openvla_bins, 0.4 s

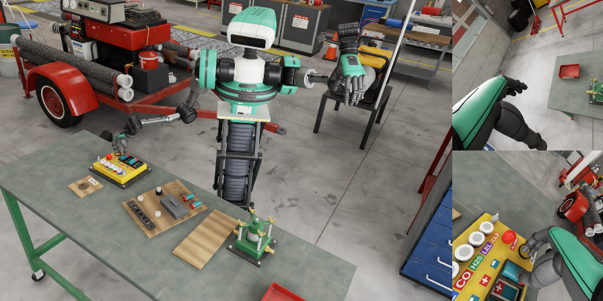R -553 5 1768, -8 85 53, -84 -34 42, 33, tips 15 22 125, 24 70 125, 6 70 125, -10 40 66, -21 39 60. L 408 -198 1188, -8 83 55, -12 -56 82, 96, tips 15 12 123, 21 -106 124, 4 -106 125, -13 -107 122, -28 -104 102. Base. Camera 1103, 7 -83 -55

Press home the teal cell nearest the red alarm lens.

140 119 113 130 120 124 162 127 114 128 128 140 128 128 140 128 128 128 128 128 128 128 128 128 128 128 128 128 255 128 128 128 128 128 128 128 128 128 128 128 128 128 128 128 128 128 128
